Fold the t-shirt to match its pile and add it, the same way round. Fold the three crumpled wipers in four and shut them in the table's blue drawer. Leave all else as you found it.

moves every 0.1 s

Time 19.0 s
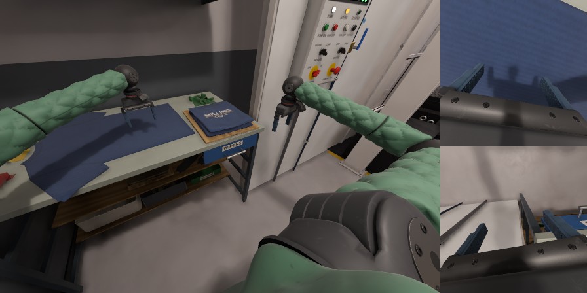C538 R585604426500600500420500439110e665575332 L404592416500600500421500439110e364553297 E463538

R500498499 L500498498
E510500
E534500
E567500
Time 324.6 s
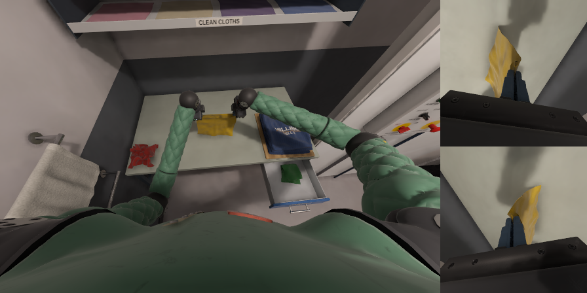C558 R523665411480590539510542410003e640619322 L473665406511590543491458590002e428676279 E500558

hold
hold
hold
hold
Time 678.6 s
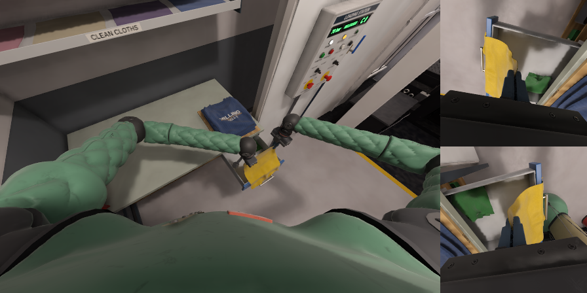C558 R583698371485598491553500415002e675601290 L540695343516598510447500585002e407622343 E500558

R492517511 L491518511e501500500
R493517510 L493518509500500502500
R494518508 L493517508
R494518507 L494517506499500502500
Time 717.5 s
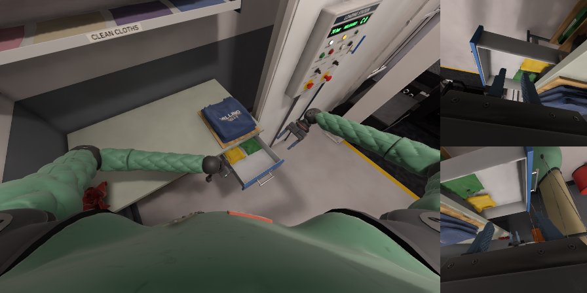C558 R597690373440571462553500415080e677602286 L515700339543585531444498583030e368631313 E500558

L511481530504496498500e512520489
L509479533504495499500e513522487
L505479534504494499500e514523485
L501478537503494499500e514524482
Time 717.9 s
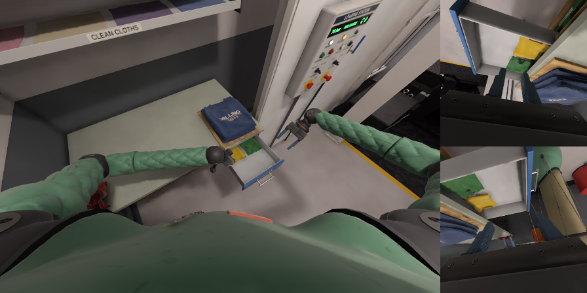C558 R597690373440571462553500415080e677601286 L519692352542582538439495579030e372640307 E500558

L495479539503493499500e515526480
L489480540502492499500e515526478
L483483539502491499500e516526476
L476485538501490500500e516525474
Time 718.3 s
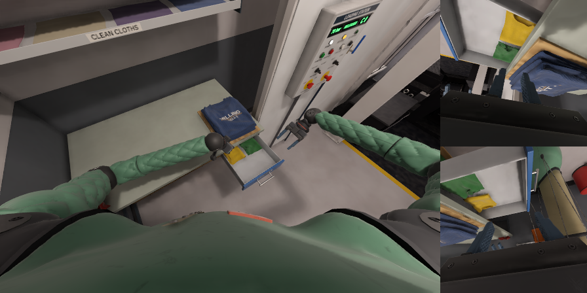C558 R597690373440571462553500415080e677601286 L515684369539581544431494572030e377650298 E500558

L468489536500490501500e516525473
L463492533499490501500e516524472
L457496531498490501500e516523471
L453501526497490501500e516520472
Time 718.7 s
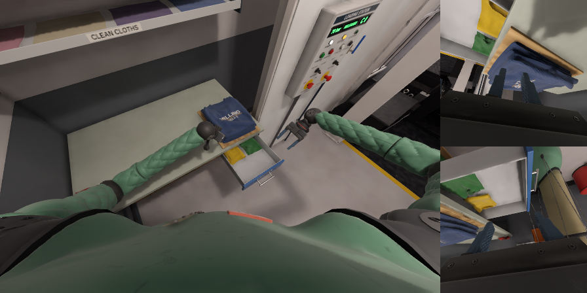C558 R596690373440571462553500415080e677601286 L500681384531582547421495562030e382660285 E500558

L450505520496490501500e515519472
L448507515496490502500e514518472
L448509511496491502500e514516474
L450511507496492502500e513513476
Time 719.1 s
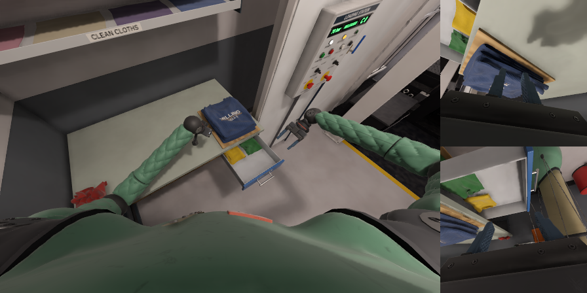C558 R597690373440571462553500415080e677601286 L480684391524586545414497551030e387667273 E500558

L451513503495492501500e512511477
L456512500495493501500e511510480
L461511498496494501500e510508484
L466510497497495501500e508507487
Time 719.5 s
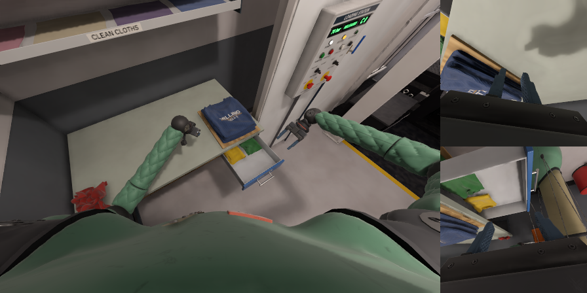C558 R597690373440571462553500415080e677602286 L461689392519589541410500543030e390671262 E500558

L473508496497496501500e507505491
L481506496498497501500e506503495
L488503497e505502499
hold
